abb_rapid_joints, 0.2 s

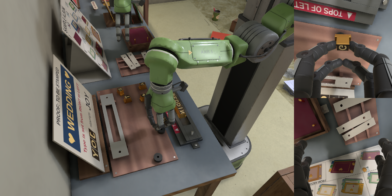R joints 9 -27 84 53 124 143 50, 460 -256 149, -1 0 -100, 42 91 0, 126, tips 18 -74 147, 18 74 147, -18 74 147, -18 -74 147. L joints 0 -9 56 55 43 -128 -43, 513 210 69, 1 5 -100, -4 100 5, 17, tips 18 16 147, 18 -18 147, -18 -7 143, -18 6 143. Torso joints 781. Base. Camera 727 585 633, -28 -63 -72, -92 40 1
T_ROB_R: MoveAbsJ [8.7,-26.7,83.7,53.3,123.5,143.2,49.8], vmax, fine, tool0;
T_ROB_R: g_MoveTo 126.1;
T_ROB_R: Set_thumb [18.4,-73.8,146.7];
T_ROB_R: Set_index [18.4,73.7,146.7];
T_ROB_R: Set_middle [-18.4,73.7,146.7];
T_ROB_R: Set_ring [-18.4,-73.7,146.7];
T_ROB_L: MoveAbsJ [0.2,-8.8,56.5,55.1,43.1,-128.0,-42.6], vmax, fine, tool0;
T_ROB_L: g_MoveTo 17.2;
T_ROB_L: Set_thumb [18.4,15.7,146.9];
T_ROB_L: Set_index [18.4,-17.5,147.0];
T_ROB_L: Set_middle [-18.4,-7.3,143.1];
T_ROB_L: Set_ring [-18.4,6.5,142.7];
Set_torso [781.3];
Set_base [0.0,0.0,0.0];

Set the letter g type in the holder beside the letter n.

T_ROB_L: MoveAbsJ [3.3,-13.0,57.6,59.2,52.8,-131.9,-64.5], vmax, fine, tool0;
T_ROB_L: g_MoveTo 2.3;
T_ROB_L: Set_thumb [18.4,6.7,144.0];
T_ROB_L: Set_index [18.4,-3.7,142.2];
T_ROB_L: Set_middle [-18.4,-6.3,143.0];
T_ROB_L: Set_ring [-18.4,5.6,142.7];
Set_base [0.2,0.1,0.0];
